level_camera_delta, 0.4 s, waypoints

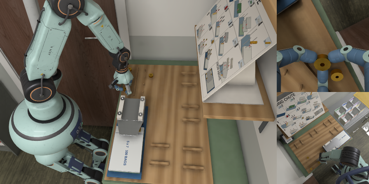R -123 903 785, 0 100 0, -43 0 90, 20, tips 0 -18 132, 16 9 132, -16 9 132. Base. Camera 932, -5 76 65, 100 6 0

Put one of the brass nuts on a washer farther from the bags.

R498443456500446500485t500501499i497498498m502499499 B500500500
